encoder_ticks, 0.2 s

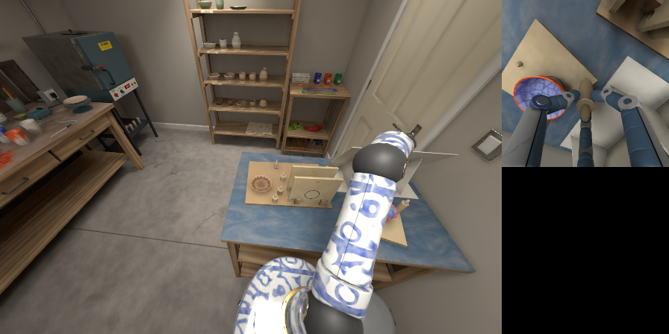R joints 14 47 -30 73 23 66 -46, 538 -301 110, 0 -2 -100, 100 0 0, 22, tips 0 -17 146, 16 9 146, -18 11 146. Torso joints 553. Base. Camera 20 161 720, 70 9 -71, 12 -99 0
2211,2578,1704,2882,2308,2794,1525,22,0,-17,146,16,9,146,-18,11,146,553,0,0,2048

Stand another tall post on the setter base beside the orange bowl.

2207,2579,1706,2903,2309,2766,1522,7,0,-2,138,-2,0,136,3,-2,133,553,0,0,2048
